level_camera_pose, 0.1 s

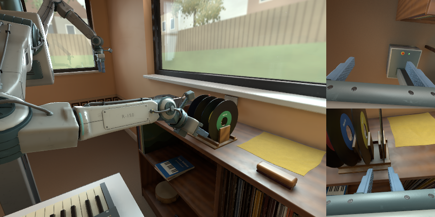R 133 279 574, 68 60 42, 52 0 -85, 31. L -472 89 1307, 0 100 0, 53 0 -85, 110. Camera 355, -1 30 95, 100 3 0
R533570394568560542552500415031 L382522577500600500553500415110

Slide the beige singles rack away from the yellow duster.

R535570392568560542552500415031
